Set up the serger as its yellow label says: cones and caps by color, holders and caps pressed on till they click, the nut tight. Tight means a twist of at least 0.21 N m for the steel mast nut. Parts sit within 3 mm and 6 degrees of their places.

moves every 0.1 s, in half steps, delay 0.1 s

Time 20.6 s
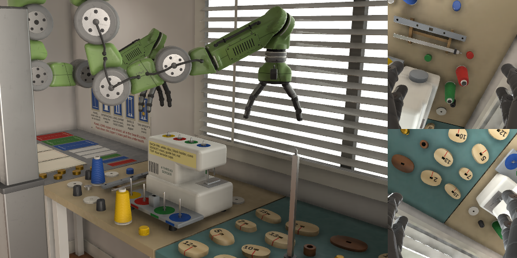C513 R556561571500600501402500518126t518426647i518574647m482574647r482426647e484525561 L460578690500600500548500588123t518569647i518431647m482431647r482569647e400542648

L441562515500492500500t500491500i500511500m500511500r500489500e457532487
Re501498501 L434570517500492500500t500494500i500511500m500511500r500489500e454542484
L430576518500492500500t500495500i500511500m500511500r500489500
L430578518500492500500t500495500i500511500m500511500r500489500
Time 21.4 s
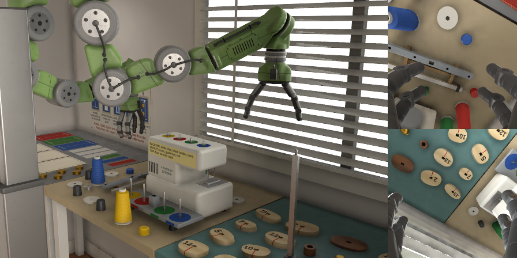C513 R556561571500600500402500518126t518426647i518574647m482574647r482426647e484525561 L433610698500600499537501593074t518550647i518459643m482459643r482541643e381561641

L434582517500492500500t500491494i500503495m500503495r500497495
L438580515500492500500t500491491
L449574512501494501500
L461566509501494501500t500495498i500505499m500505499r500495499
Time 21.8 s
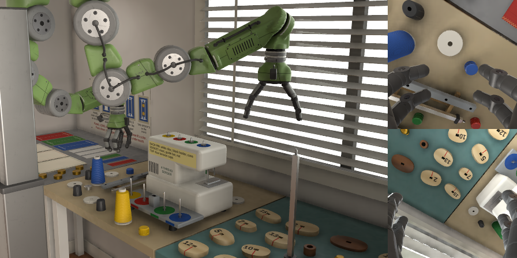C513 R556561571500600501402500518126t518426647i518574647m482574647r482426647e484525561 L419628701500600499532501595058t518538640i518464636m482464636r482536636e376567638

L472556506t500488500i500518495m500518495r500482495
L480544503501496499500t500500499i500499500m500499500r500501500
L487530502t500502497r500505501
L493518502
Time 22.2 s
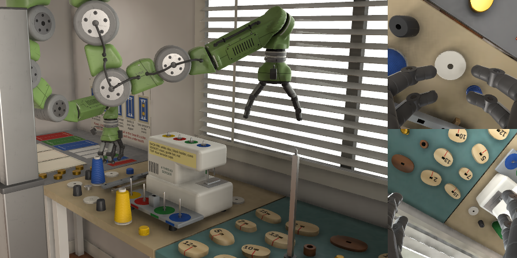C513 R556561571500600500402500518126t518426647i518574647m482574647r482426647e484525561 L414639703500600499529501596044t518532638i518472634m482472634r482528634e375570637

L496508502
Lt500501500
hold
hold
L498512496
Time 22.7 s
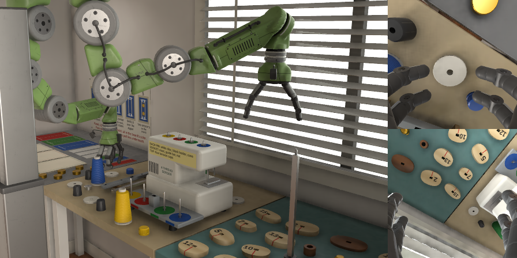C513 R556561571500600500402500518126t518426647i518574647m482574647r482426647e484525561 L414641703500600500529500596055t518536636i518464636m482464636r482536636e375571637

L500526492501500501500
L498536493
L497540497
L499534499
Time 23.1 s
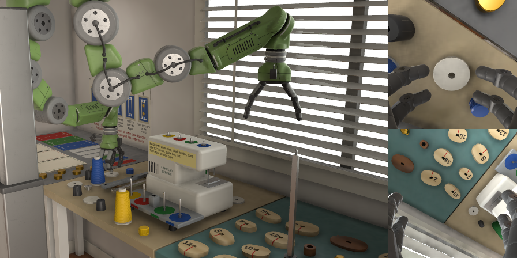C513 R556561571500600500402500518126t518426647i518574647m482574647r482426647e484525561 L414647702499600500529500596056t518536636i518464636m482464636r482536636e375572637

L500520500
L497510500
hold
hold
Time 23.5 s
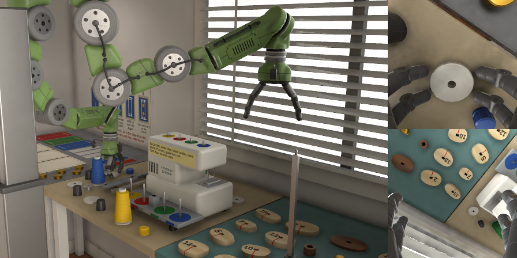C513 R556561571500600500402500518126t518426647i518574647m482574647r482426647e484525561 L414651702500600500529500596056t518536636i518464636m482464636r482536636e375573637

hold
hold
L499500499
hold
L500500497
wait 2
Lm500500501
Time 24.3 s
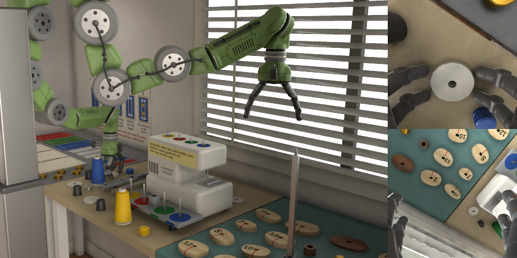C513 R556561571500600500402500518126t518426647i518574647m482574647r482426647e484525561 L414651702500600500529500596056t518536636i518464636m482464636r482536636e375573637

hold
L497502500t500494495i500506495m500506495r500495495
L497508500499498499500t500489495i500511495m500511495r500489495
L497510500t500499500i500503500m500503500r500498500
L499506501t500499501i500503501m500503501r500497501
L497506500t500499501i500506500m500507500r500495500
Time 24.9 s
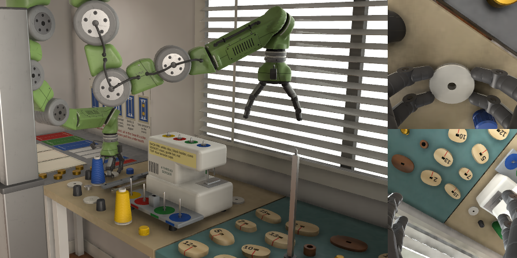C513 R556561571500600501402500518126t518426647i518574647m482574647r482426647e484525561 L414652702500600500528500596044t518530633i518470633m482469633r482530633e375573638

Lt500497499i500506498
Lt500496498m500507498r500494498
L496502499m500505498
L496494499r500494498
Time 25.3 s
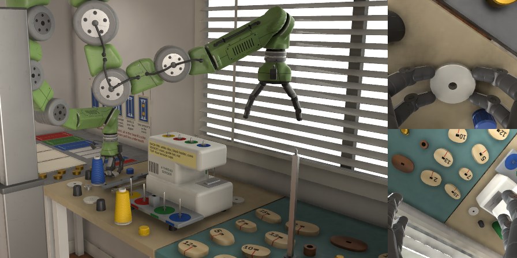C513 R556561571500600500402500518126t518426647i518574647m482574647r482426647e484525561 L414652702500600500528500596042t518530633i518472632m482471633r482530633e375573638

L497484500t500497499
L500470500500502500500
L503456497
L514442494500506500500
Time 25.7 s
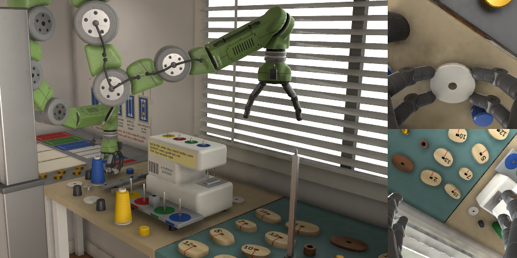C513 R556561571500600500402500518126t518426647i518574647m482574647r482426647e484525561 L414647702500600500528500596042t518530632i518471632m482471633r482529632e375572637

L528432488500514500500
L540432472501520499500
L547438451501526499500
L544448428501530499500
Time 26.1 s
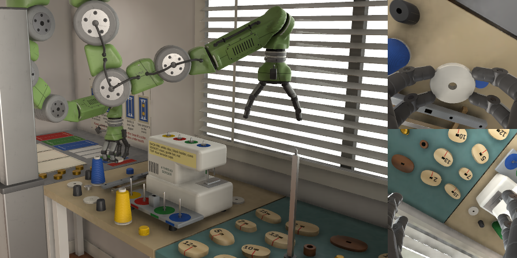C513 R556561571500600500402500518126t518426647i518574647m482574647r482426647e484525561 L423632696501600501542499591042t518530632i518471632m482471633r482529632e375569634

L536458410503530497500
L526468400504528496500
L518476395503526494500
L513482394503524494500
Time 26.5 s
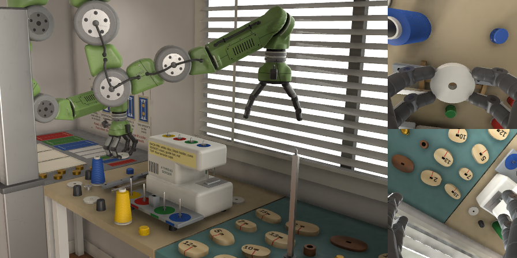C513 R556561571500600500402500518126t518426647i518574647m482574647r482426647e484525561 L430625675504600504560494580042t518530632i518471632m482471633r482529632e367568624

L512486392504524496500
L509488392504524496500
L510490391504524496500
L513492391504524496500
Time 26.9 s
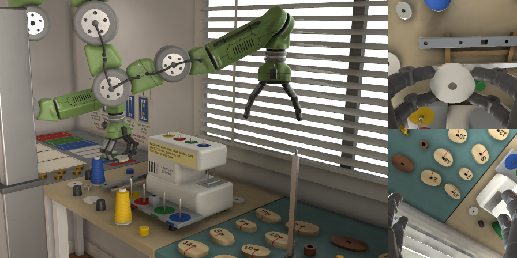C513 R556561571500600500402500518126t518426647i518574647m482574647r482426647e484525561 L433622652508599508573489567042t518530632i518471632m482471633r482529632e356567621

L518494392503524497500i500505498
L526494395503524497500
L535494397504524496500
L545498401506526497500
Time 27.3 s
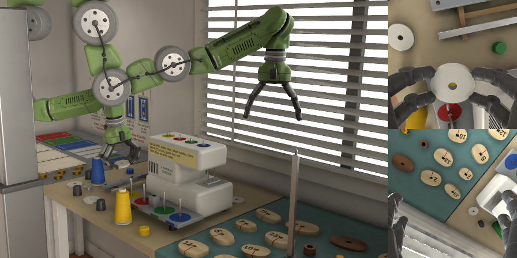C513 R556561571500600500402500518126t518426647i518574647m482574647r482426647e484525561 L439620629511599511584484552042t518530632i518472632m482471633r482529632e355567626

L553502407504528498500e561500503
L559504418503526500500
L561506434503524500500
L554512449503522500500
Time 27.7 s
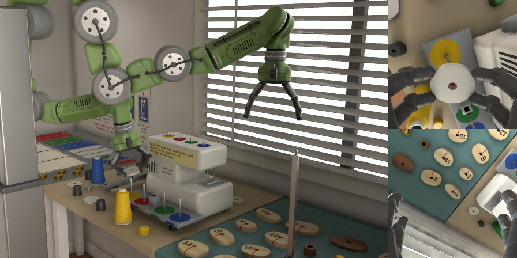C513 R556561571500600500402500518126t518426647i518574647m482574647r482426647e484525561 L451621611513598513592483534042t518530632i518472632m482471633r482529632e369568625

L545514465503518500500
L531514480503514500500
L518510490501510499500
L508506494
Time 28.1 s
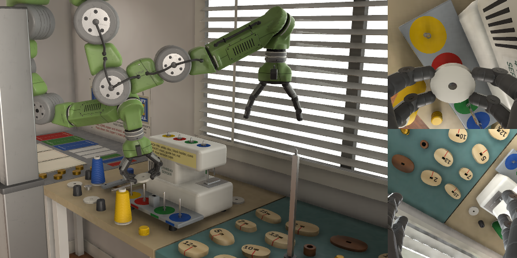C513 R556561571500600500402500518126t518426647i518574647m482574647r482426647e484525561 L459624606514598514596483523042t518530632i518472632m482471633r482529632e377568622

L501504499500502500500
hold
L497498500
L497498500499500499500
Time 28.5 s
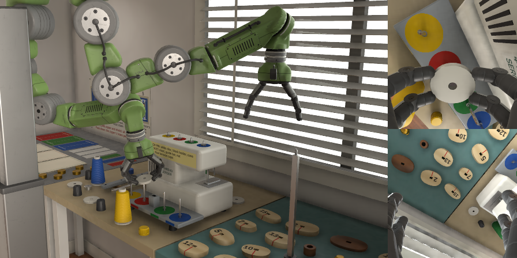C513 R556561571500600500402500518126t518426647i518574647m482574647r482426647e484525561 L460624606514598514596483522042t518530632i518472632m482471633r482529632e378568622

hold
hold
L494502500
L494504500
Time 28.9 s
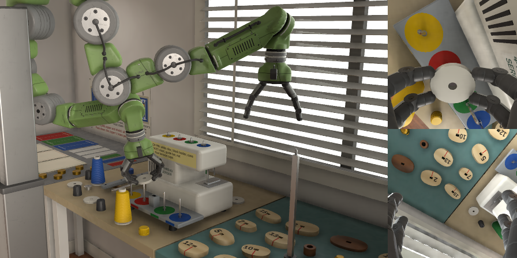C513 R556561571500600500402500518126t518426647i518574647m482574647r482426647e484525561 L459625606514598513596483523042t518530632i518472632m482471633r482529632e377568622

L494510500
L496514499
L497520500
L497526500
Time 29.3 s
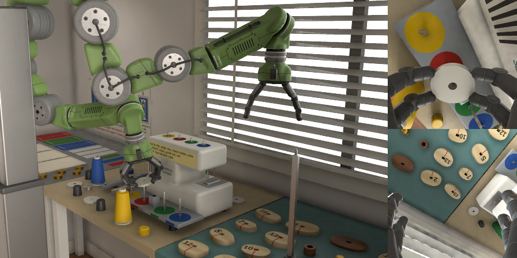C513 R556561571500600500402500518126t518426647i518574647m482574647r482426647e484525561 L459628606514598513596483523042t518530632i518472632m482471633r482529632e377569622

L497528500
L497526500
L497524500
L496526502
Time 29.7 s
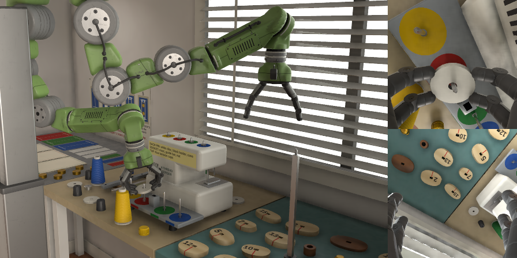C513 R556561571500600500402500518126t518426647i518574647m482574647r482426647e484525561 L459634606514598513596483523042t518530632i518472632m482471633r482529632e377571622

L497524500
L497522500
L497516500
L497512500
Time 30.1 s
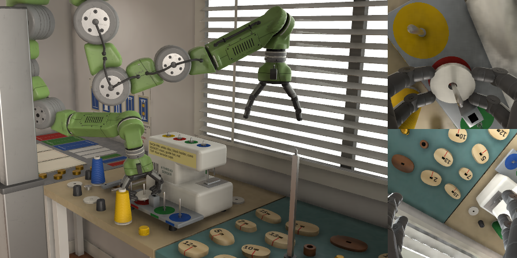C513 R556561571500600500402500518126t518426647i518574647m482574647r482426647e484525561 L459639606514598513596483523042t518530632i518472632m482471633r482529632e377572622

L497506500
L497504500
hold
hold
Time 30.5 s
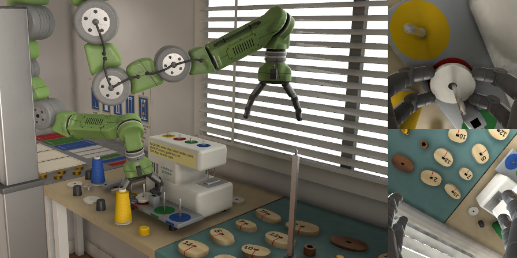C513 R556561571500600500402500518126t518426647i518574647m482574647r482426647e484525561 L459640606515598513596483523042t518530632i518472632m482471633r482529632e377572622

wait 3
L497498503
hold
L497500500
hold
hold
L496498502t500499499i500502499m500503499r500497499
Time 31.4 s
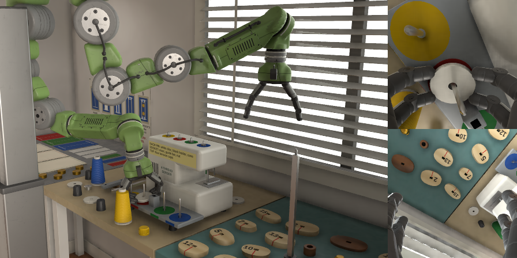C513 R556561571500600500402500518126t518426647i518574647m482574647r482426647e484525561 L459640606515598513596483523042t518530632i518472632m482471633r482530632e377572622

L497496503t500499500i500501500m500501500r500499500
L497496503t500501501i500499500m500499501r500501501
Lt500502503i500498500m500498503r500501503
L497496500t500503504i500497500m500498504r500502504
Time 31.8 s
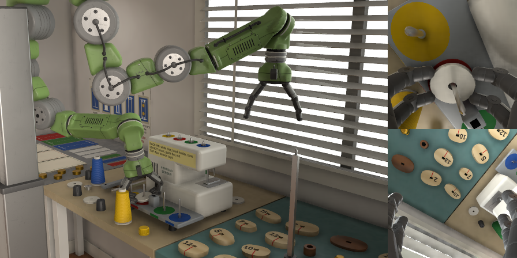C513 R556561571500600501402500518126t518426647i518574647m482574647r482426647e484525561 L459640606514598513596483523044t518531633i518471632m482470633r482531633e376572622

L497494500t500501503m500498505r500502505
L497488500t500501501m500499502
L497480500t500501500i500494504m500499499r500501499
L496468502500498500500t500502500i500495504m500498498r500501498
